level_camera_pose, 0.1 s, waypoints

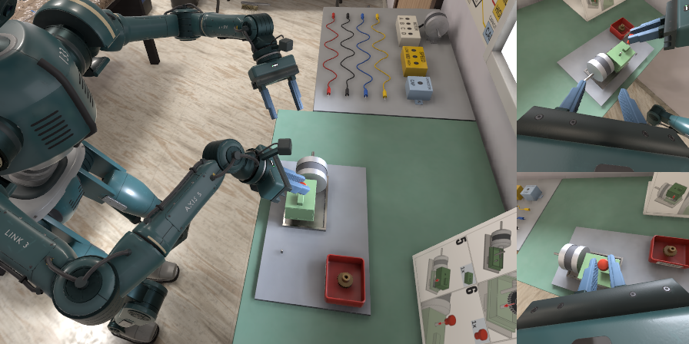R 58 626 497, 71 68 20, 27 0 -96, 19. L 37 589 704, 30 70 -65, -91 0 -42, 60. Base. Camera 1531, -4 76 65, 100 5 0
R515657374571568520527500404019 L509647426530570435409500458060 B500500500

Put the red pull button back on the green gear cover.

R515656379572568518524500403000 L509647426530570435409500458059
